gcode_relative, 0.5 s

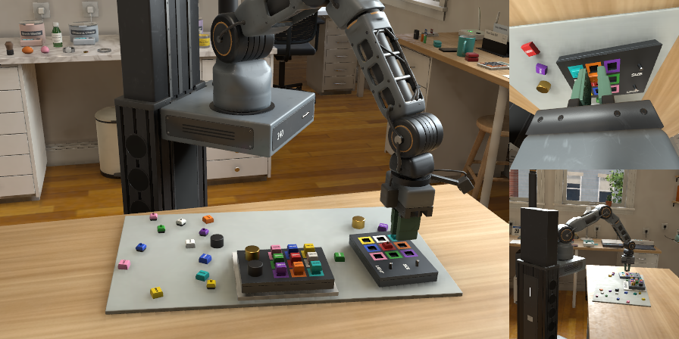R 512 -248 862, 0 0 -100, 58 -81 0, 14. Base. Camera 664 -1268 1392, -38 84 -38, 91 41 1

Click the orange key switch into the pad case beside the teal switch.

G91 G1 X0.1 Y0.3 Z-13.2 A0.0 B0.0 C0.0 S0.3
